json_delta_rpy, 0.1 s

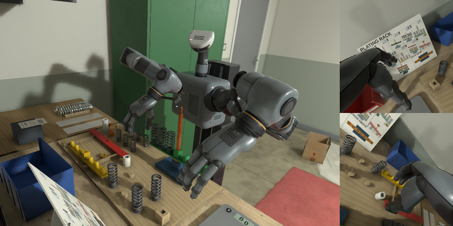R 496 129 1095, -1 -18 -98, 100 -5 0, 60, tips 17 8 124, 27 84 125, 6 85 124, -13 40 66. L 561 531 1173, 0 -26 -97, -100 1 0, 96, tips 17 13 122, 29 -106 123, 6 -107 125, -18 -107 121. Camera 898 806 1486, -59 -72 -38, -79 61 6

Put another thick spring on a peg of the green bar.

{"right": {"position": {"x": 20.5, "y": 7.2, "z": -8.6}, "rotation": {"roll": -1.7, "pitch": -0.1, "yaw": 2.3}}}
